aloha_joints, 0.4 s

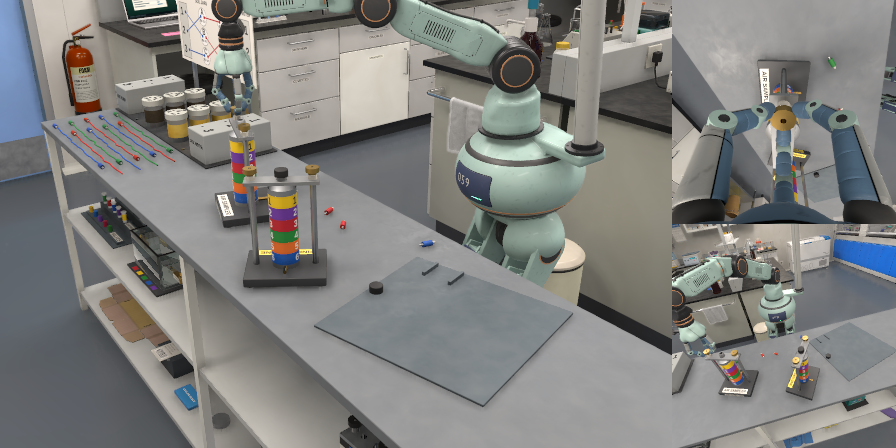R joints 26 55 36 2 84 -166, 611 -294 261, 0 -1 -100, -77 64 0, 23, tips 0 -19 147, 17 9 146, -17 10 146. Torso joints 306. Base. Camera 1161 1389 783, -40 -81 -44, -89 45 -2
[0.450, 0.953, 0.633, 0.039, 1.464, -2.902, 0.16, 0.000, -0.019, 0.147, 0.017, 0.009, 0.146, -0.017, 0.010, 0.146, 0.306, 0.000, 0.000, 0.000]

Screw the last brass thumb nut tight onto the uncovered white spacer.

[0.450, 0.954, 0.635, 0.039, 1.461, -2.902, 0.05, 0.000, -0.007, 0.141, 0.004, 0.001, 0.140, -0.006, 0.001, 0.140, 0.306, 0.000, 0.000, 0.000]
